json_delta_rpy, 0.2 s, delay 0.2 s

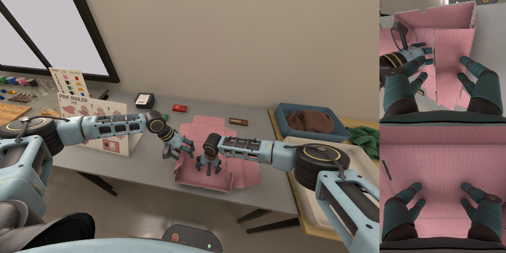R 439 -22 817, 0 0 -100, -2 100 0, 72, tips 19 -46 131, 19 42 131, -19 46 131, -19 -45 131. L 428 95 942, 1 -47 -88, -1 88 -47, 62, tips 19 39 131, 19 -39 131, -19 -39 131, -19 39 130. Base. Camera 127 15 1483, 65 12 -75, 19 -98 0

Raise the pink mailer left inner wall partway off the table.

{"right": {"position": {"x": -0.2, "y": 0.4, "z": 0.1}, "grip": 0.71}, "left": {"position": {"x": 4.1, "y": 9.8, "z": 30.0}, "rotation": {"roll": 0.6, "pitch": -0.8, "yaw": 0.1}, "grip": 0.52, "thumb": {"thumb_x": 0.0, "thumb_y": -6.5, "thumb_z": -0.1}, "index": {"index_x": 0.0, "index_y": 6.2, "index_z": 0.0}, "middle": {"middle_x": 0.0, "middle_y": 6.1, "middle_z": 0.0}, "ring": {"ring_x": 0.0, "ring_y": -5.3, "ring_z": 0.1}}}
